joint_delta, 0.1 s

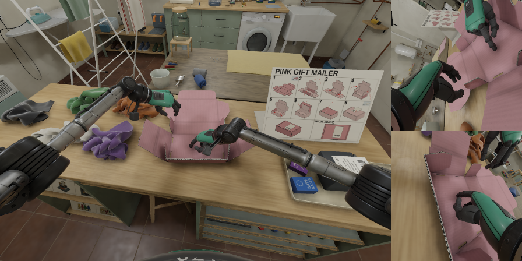R joints 47 33 -70 90 50 -49 9, 483 -37 12, -4 -2 -100, 70 71 -4, 0, tips 32 78 95, 29 114 120, 5 40 64, -10 38 59, -22 37 54. L joints 56 24 -48 54 89 -57 -84, 635 111 97, 36 -10 -93, -10 98 -14, 26, tips 15 -26 125, 24 -67 126, 6 -67 126, -10 -40 66, -21 -39 60. Torso joints 364. Base. Head 0 46. Camera 88 -1 572, 68 0 -73, 0 -100 0

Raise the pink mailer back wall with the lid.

R508479489470502475496500t500500500i500496501m500500500r500500500l500500500 L502493501483503499489501t500500500i500500500m500500500r500500500l500500500 B500500500 E501500
